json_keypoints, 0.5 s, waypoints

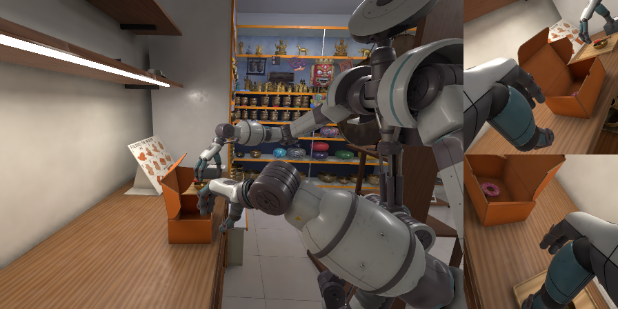R 655 -292 958, -1 0 -100, 75 66 -1, 97, tips 22 -1 153, 29 117 155, 6 117 155. L 576 233 1009, 31 -29 -91, -66 62 -42, 50, tips 21 -23 153, 30 -93 155, 6 -93 154. Base. Camera 528 796 1316, 1 -98 -22, -100 -2 3
{"right": {"points": [656.4, -291.2, 1077.6, 611.2, -330.3, 958.3, 698.7, -252.8, 956.9], "thumb": [21.6, -0.6, 153.0], "index": [29.3, 116.7, 154.7], "middle": [5.8, 116.8, 154.7]}, "left": {"points": [538.7, 268.0, 1118.1, 552.8, 254.7, 994.6, 598.6, 211.3, 1024.2], "thumb": [21.1, -22.9, 153.2], "index": [30.0, -93.2, 154.8], "middle": [5.7, -92.7, 154.5]}, "base": [0.0, 0.0, 0.000]}

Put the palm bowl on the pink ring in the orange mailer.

{"right": {"points": [713.3, -385.7, 1047.2, 666.1, -423.4, 928.2, 757.4, -350.6, 926.3], "thumb": [21.7, -0.4, 153.1], "index": [29.4, 117.5, 154.7], "middle": [5.8, 117.2, 154.7]}, "left": {"points": [538.6, 267.8, 1118.2, 552.8, 254.5, 994.7, 598.5, 211.2, 1024.3], "thumb": [21.3, -23.6, 153.2], "index": [30.1, -93.9, 155.0]}, "base": [-0.1, 0.0, 0.000]}
